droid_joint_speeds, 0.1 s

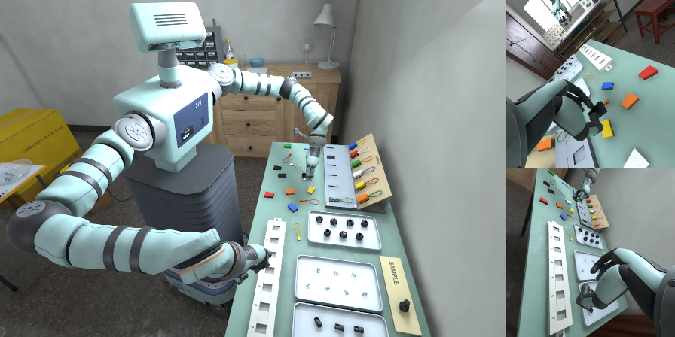R joints 53 90 -44 95 139 -69 -30, 503 -361 162, 1 0 -100, 50 87 1, 15, tips 14 20 91, 14 59 91, 5 36 62. L joints 66 55 -59 98 113 -64 -8, 500 99 77, -9 -5 -99, -26 96 -2, 5, tips 15 -26 90, 16 -49 92, 6 -36 57. Torso joints 205. Base. Camera 659 -618 688, -37 69 -62, 90 42 -6

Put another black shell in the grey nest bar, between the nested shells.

[0.00, 0.00, 0.00, 0.00, 0.00, 0.00, 0.00, 0.81, 0.000, 0.000, 0.000, 0.000, 0.000, 0.000, 0.000, 0.000, 0.000, -0.04, -0.03, 0.21, -0.91, 0.81, -0.54, -0.87, 1.00, 0.000, 0.000, 0.000, 0.000, 0.000, 0.000, 0.000, 0.000, 0.000, 0.000, 0.000, 0.000, 0.00]
